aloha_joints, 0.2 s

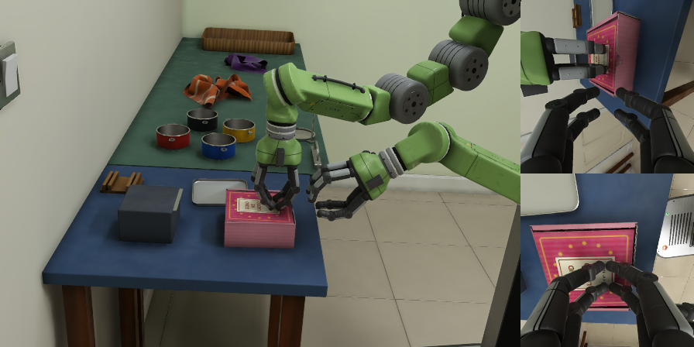R joints -20 26 30 51 49 -134 -104, 593 -16 72, 3 0 -100, -99 12 -3, 0, tips 19 -11 146, 18 6 146, -18 10 146, -18 -6 146. L joints -27 -36 42 103 -4 -64 41, 516 55 105, 83 -10 -54, -54 7 -84, 22, tips 19 20 146, 18 -19 147, -18 -18 147, -18 19 147. Torso joints 696. Base. Camera 821 1095 652, -16 -90 -42, -99 15 5
[-0.480, -0.631, 0.725, 1.791, -0.066, -1.113, 0.715, 0.18, 0.019, 0.020, 0.146, 0.018, -0.019, 0.147, -0.018, -0.018, 0.147, -0.018, 0.019, 0.147, -0.348, 0.458, 0.529, 0.886, 0.856, -2.343, -1.812, 0.00, 0.019, -0.011, 0.146, 0.018, 0.006, 0.146, -0.018, 0.010, 0.146, -0.018, -0.006, 0.146, 0.696, 0.000, 0.000, 0.000]

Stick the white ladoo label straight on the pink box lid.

[-0.481, -0.632, 0.725, 1.793, -0.068, -1.113, 0.716, 0.41, 0.019, 0.036, 0.146, 0.018, -0.036, 0.147, -0.018, -0.036, 0.147, -0.018, 0.036, 0.147, -0.343, 0.447, 0.592, 0.875, 0.908, -2.419, -1.763, 0.43, 0.019, -0.037, 0.147, 0.018, 0.037, 0.147, -0.018, 0.037, 0.147, -0.018, -0.038, 0.147, 0.696, 0.000, 0.000, 0.000]
